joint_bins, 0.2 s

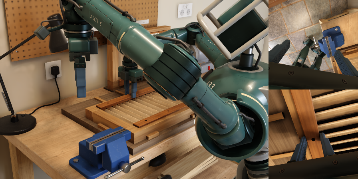R joints 120 48 -123 94 -71 80 -23, 486 -277 89, -1 -1 -100, -89 47 1, 33. L joints 152 46 -125 81 127 -110 59, 420 317 347, 0 0 -100, 50 -87 0, 110. Torso joints 352. Base. Camera 64 991 621, 28 -89 -36, -95 -31 2

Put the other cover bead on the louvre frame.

127 129 128 128 127 127 127 0 128 128 128 128 128 128 128 255 128 128 128 128
